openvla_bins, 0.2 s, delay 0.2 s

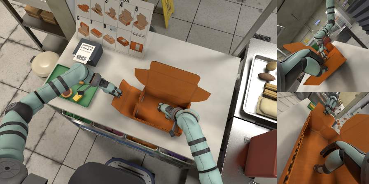R 124 106 993, -3 33 95, -63 -74 23, 35, tips 13 15 104, 18 63 105, 3 63 105. L -99 18 959, 44 47 76, -83 -10 54, 0, tips 13 -36 103, 18 -45 104, 4 -45 105. Base. Camera 978, -2 -38 -93

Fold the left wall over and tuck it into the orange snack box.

128 128 128 128 128 128 120 128 128 128 128 128 128 128 128 128 137 128 118 129 123 130 1 128 128 128 128 128 128 128 128 128 128 128 128
